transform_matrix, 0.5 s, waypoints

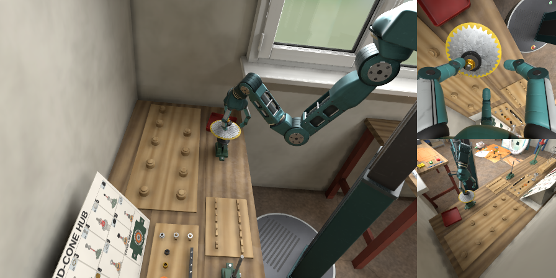R 465 118 210, 0 0 -100, -89 45 0, 80, tips 0 -53 153, 39 23 152, -40 23 152. Base. Camera -8 928 914, 44 -61 -66, -75 -65 11
matrix: -0.449 -0.894 0.003 0.465 -0.894 0.449 0.001 0.118 -0.003 -0.002 -1.000 0.210; gripper: 0.080; thumb: 0.000 -0.053 0.153; index: 0.039 0.023 0.152; middle: -0.040 0.023 0.152
base: 0.000 0.000 0.000

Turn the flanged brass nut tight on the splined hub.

matrix: -0.449 -0.894 0.001 0.451 -0.894 0.449 -0.001 0.112 0.000 -0.001 -1.000 0.210; gripper: 0.063; thumb: 0.000 -0.041 0.152; middle: -0.039 0.022 0.152
